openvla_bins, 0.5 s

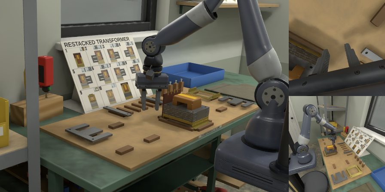R 21 39 1380, -5 96 28, -98 0 -18, 38. Base. Camera 1375, 6 -96 -28

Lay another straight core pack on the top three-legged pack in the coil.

94 129 142 132 59 110 87 128 128 128
